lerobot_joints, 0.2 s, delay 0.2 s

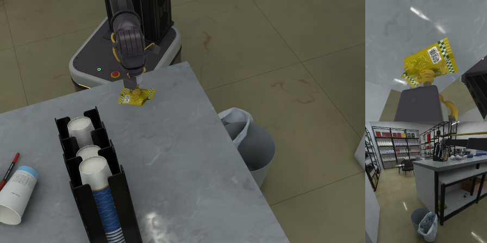R joints -36 99 228 291 0 -99 36, 845 585 990, 0 0 -100, 1 -100 0, 0. Torso joints 528. Camera 1645 1105 2021, -57 -27 -78, -41 91 -2
{"j1.pos": -36.3, "j2.pos": 98.9, "j3.pos": 227.9, "j4.pos": 291.1, "j5.pos": 0.0, "j6.pos": -98.8, "j7.pos": 35.9, "grip.pos": 0, "t1.pos": 528.3}

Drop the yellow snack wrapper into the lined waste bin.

{"j1.pos": -42.4, "j2.pos": 99.4, "j3.pos": 214.1, "j4.pos": 275.6, "j5.pos": 0.2, "j6.pos": -99.5, "j7.pos": 36.3, "grip.pos": 0, "t1.pos": 528.3}
